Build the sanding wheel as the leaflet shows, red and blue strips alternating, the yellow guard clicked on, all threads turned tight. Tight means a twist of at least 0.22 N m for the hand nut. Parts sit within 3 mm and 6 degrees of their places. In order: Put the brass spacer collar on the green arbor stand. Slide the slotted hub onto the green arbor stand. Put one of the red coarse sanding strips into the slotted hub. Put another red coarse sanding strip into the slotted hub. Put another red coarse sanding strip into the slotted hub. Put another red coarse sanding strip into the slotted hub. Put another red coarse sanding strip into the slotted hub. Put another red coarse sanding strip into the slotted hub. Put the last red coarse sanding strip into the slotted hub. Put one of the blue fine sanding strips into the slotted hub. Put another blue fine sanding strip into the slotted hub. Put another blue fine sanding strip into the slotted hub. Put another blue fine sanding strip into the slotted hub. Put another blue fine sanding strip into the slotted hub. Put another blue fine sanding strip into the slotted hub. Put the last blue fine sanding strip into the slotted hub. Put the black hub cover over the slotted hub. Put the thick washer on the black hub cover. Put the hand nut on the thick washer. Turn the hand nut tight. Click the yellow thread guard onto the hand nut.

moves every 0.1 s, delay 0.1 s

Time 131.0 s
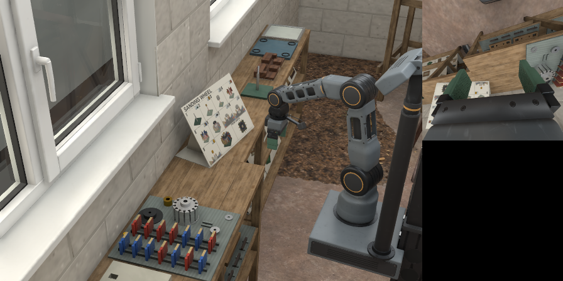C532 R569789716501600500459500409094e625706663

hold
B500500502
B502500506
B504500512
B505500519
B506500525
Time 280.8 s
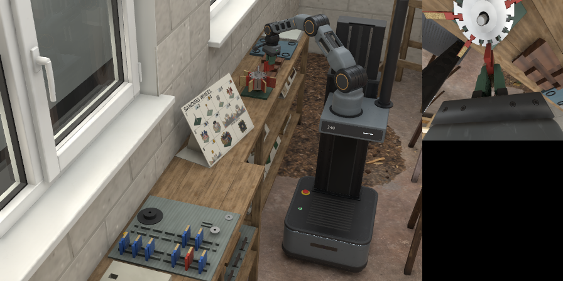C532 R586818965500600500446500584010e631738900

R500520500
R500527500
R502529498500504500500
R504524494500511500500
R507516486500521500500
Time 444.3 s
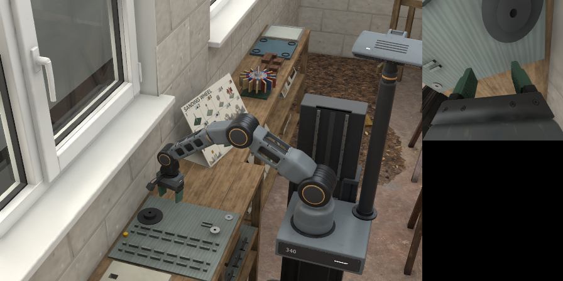C532 R463840692501600499416501554067e530747664

R462514483
R475509488
R488504494
hold
hold
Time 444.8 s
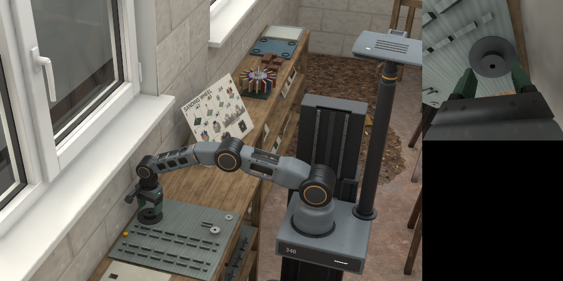C532 R445846683500600500415500553067e521767660

hold
hold
hold
R500507499
R500514499500500500460
R499517498500500500460
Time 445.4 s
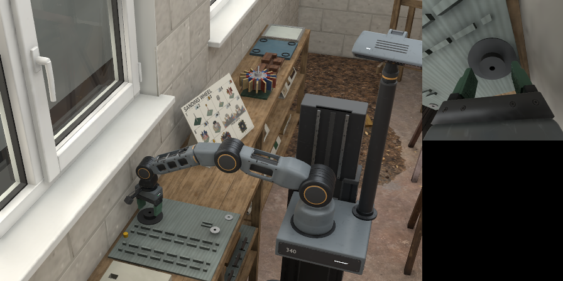C532 R445848683500600500415500553067e521767660

R499514499500500500460
R500508499
R500503500500500500460
R500500500500500500460
R500500500500500500490
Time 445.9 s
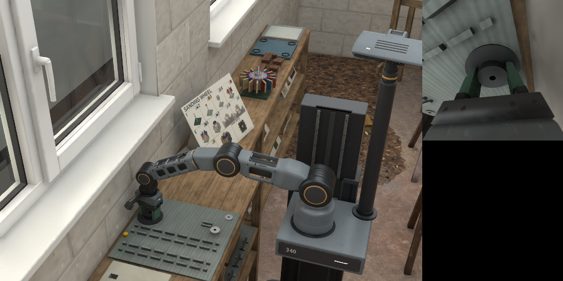C532 R445853683500600500415500553050e520772660

R500500500500500500490
R500500500500500500490
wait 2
R501491501
R505481502
R515474507
R527472512
R539472518
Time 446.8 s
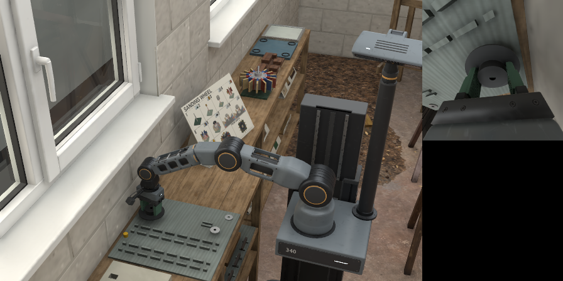C532 R448847684500600500415500553050e522763660

R547472522
R551474524
R553475524
R553476524
R552476524500501499500
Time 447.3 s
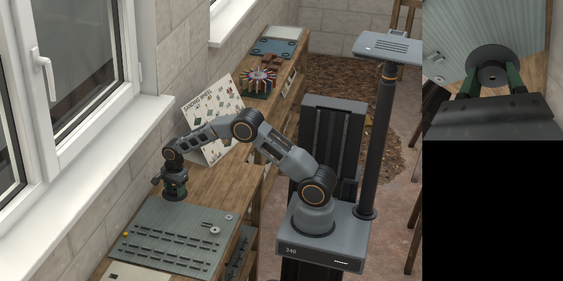C532 R472833696500600500415500553050e537737665

R553477525
R552478524
R550479523
R545481520
R534486516
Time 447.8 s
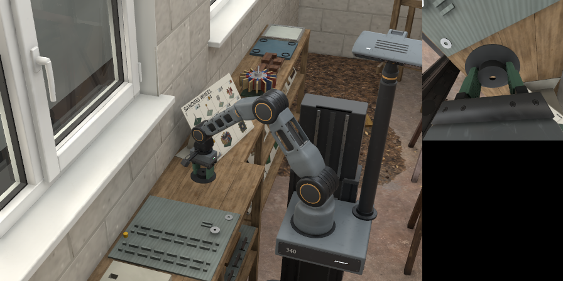C532 R500821708500600500416500554050e556722667

R523491511
R511495506
hold
hold
hold
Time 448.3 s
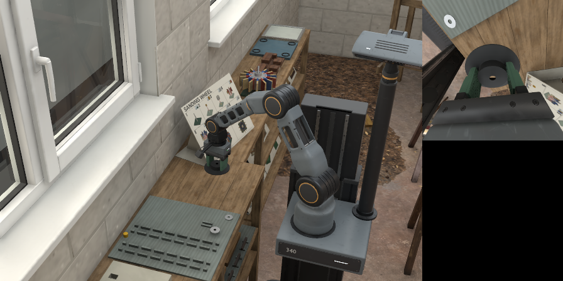C532 R511816713500600500416500554050e562718667

hold
B497500500
B492500500
B486500500
B480500500
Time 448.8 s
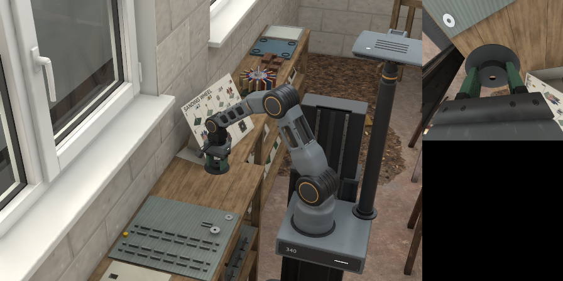C532 R511816714500600500416500554050e563718668

B473500500
B468500500
B462500500
B457500500
B452500500
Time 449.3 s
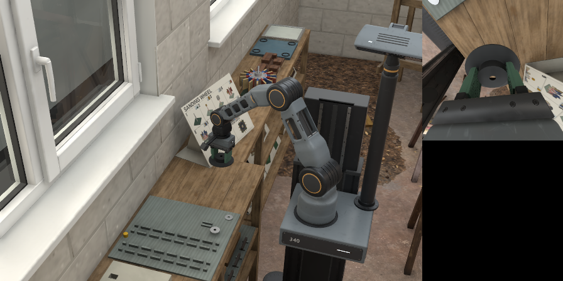C532 R516816729500600500416500554050e568718682

B447500500
B444500501
B440500501
B437500501
B432500500
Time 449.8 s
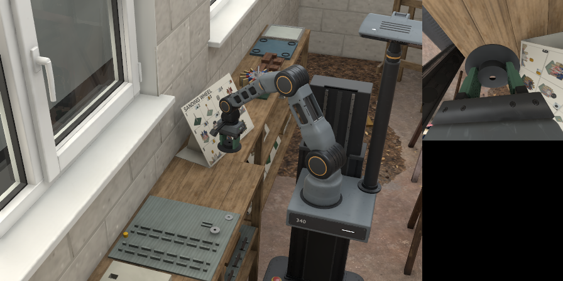C532 R526816756500600500416500554050e577718709

R501500501 B431500500
B428500500
B428500501
B426500501
B426500501
